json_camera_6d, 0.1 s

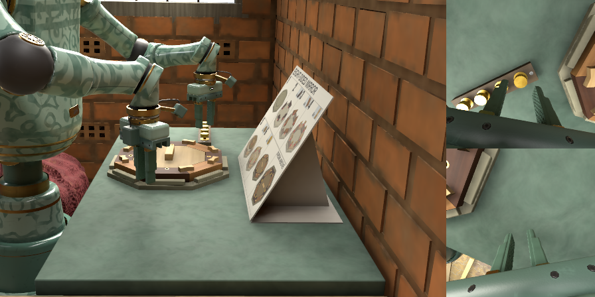R -165 58 1126, -2 95 30, 72 22 -66, 23. L -56 -78 1592, -2 96 29, -62 22 -76, 42. Base. Camera 1284, 2 -96 -29
{"right": {"position": [-0.165, 0.058, 1.126], "rotation": [0.696, -0.205, 0.689, 0.718, 0.220, -0.660], "gripper": 0.023}, "left": {"position": [-0.056, -0.078, 1.592], "rotation": [0.788, 0.197, -0.583, -0.615, 0.217, -0.758], "gripper": 0.042}, "base": [0.000, 0.000, 0.000]}

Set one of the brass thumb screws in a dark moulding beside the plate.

{"right": {"position": [-0.165, 0.058, 1.126], "rotation": [0.696, -0.205, 0.689, 0.718, 0.221, -0.660], "gripper": 0.023}, "left": {"position": [-0.056, -0.061, 1.596], "rotation": [0.789, 0.200, -0.581, -0.614, 0.224, -0.756], "gripper": 0.042}, "base": [0.000, 0.000, 0.000]}
